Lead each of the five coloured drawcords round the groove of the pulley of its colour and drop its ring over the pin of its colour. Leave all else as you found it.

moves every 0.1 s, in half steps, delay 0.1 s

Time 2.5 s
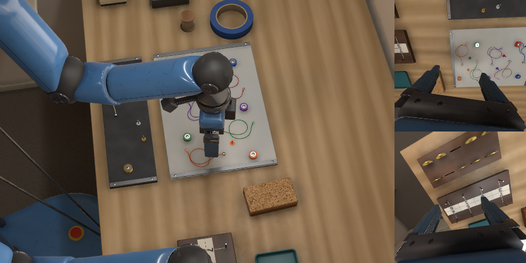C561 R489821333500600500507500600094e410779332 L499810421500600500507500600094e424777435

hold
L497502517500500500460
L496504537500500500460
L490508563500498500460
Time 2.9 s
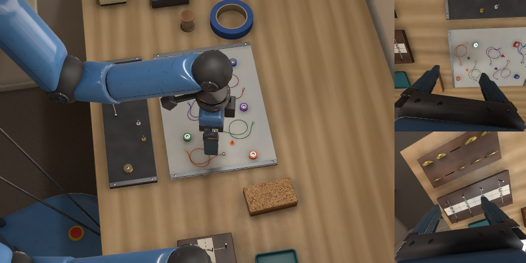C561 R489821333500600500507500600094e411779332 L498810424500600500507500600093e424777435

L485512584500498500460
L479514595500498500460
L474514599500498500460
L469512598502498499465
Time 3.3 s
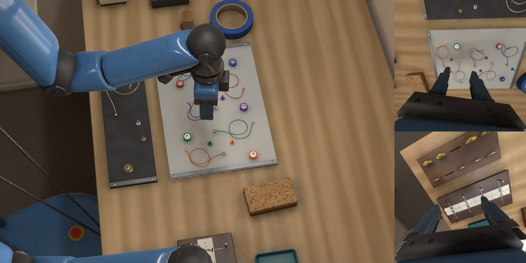C561 R489821333500600500507500600094e411779332 L495813442500600499505501600040e419778440

L466512590
L471510570501498502500
L478506549
L486504529502498499500
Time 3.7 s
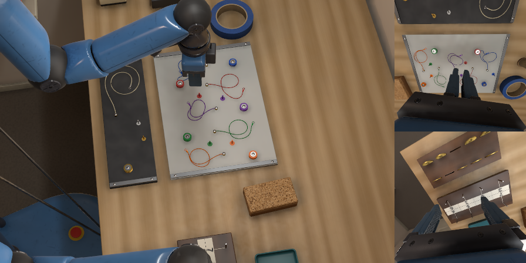C561 R489821333500600500507500600094e411779332 L488816460500600499504501600012e414779444

L492502516502498499500
L494500509
L496500505
L498500504
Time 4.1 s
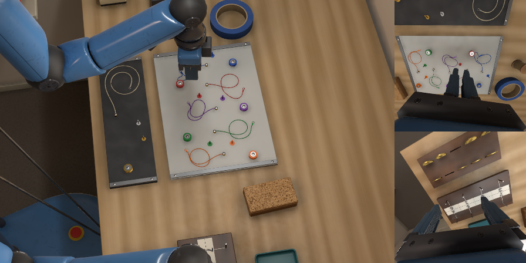C561 R489821333500600500507500600094e411779332 L487816463500600500503500600012e412780444

hold
hold
hold
L495508513500498497500
L489518530501498492500
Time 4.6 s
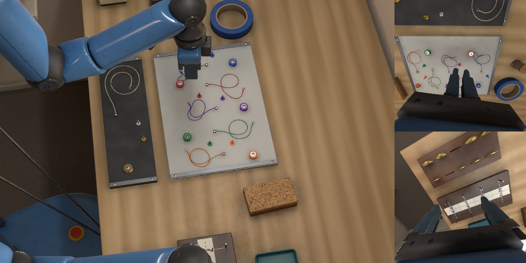C561 R489821333500600500507500600094e411779332 L486816464500600500503500600012e412780444

L481532550500500486500
L475542569499500481500
L472550578499498478500
L472552576501500480500
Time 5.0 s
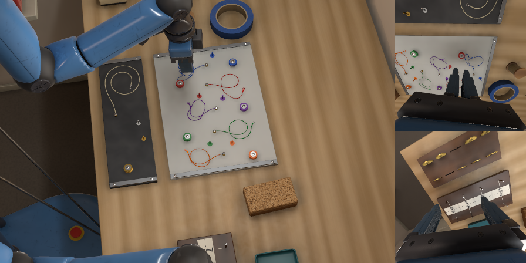C561 R489821333500600500507500600094e411779332 L483823474510600500502500600012e405781444

L479548554502500482500
L487542531502498482500
L495530513
L498518504500500497500
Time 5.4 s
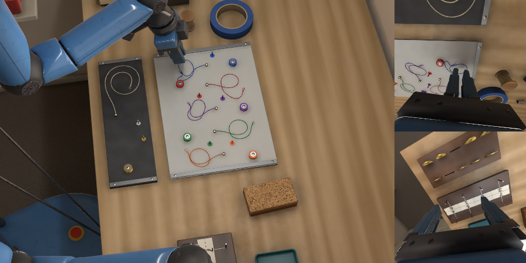C561 R489821333500600500507500600094e411779332 L479833486524597499501500600012e398781442

L501510502
L500506500
L500502500
hold
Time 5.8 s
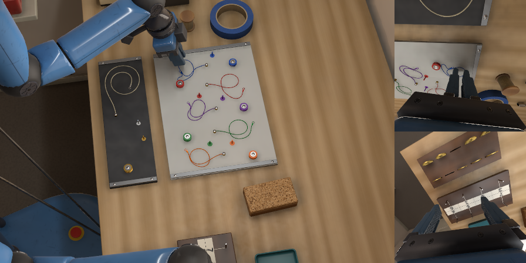C561 R489821333500600500507500600094e411779332 L478836487525597499501500600012e398781442

hold
L502508499
L502516499
L500518500
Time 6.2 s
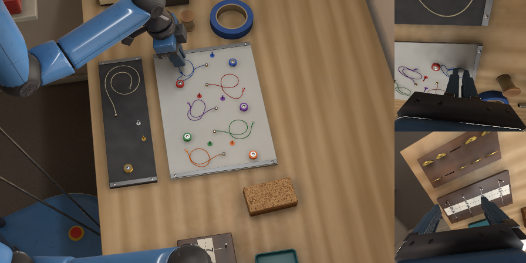C561 R489821333500600500507500600094e411779332 L479838487525597499501500600012e398781442

L501514502
L500510500
L500508500
hold
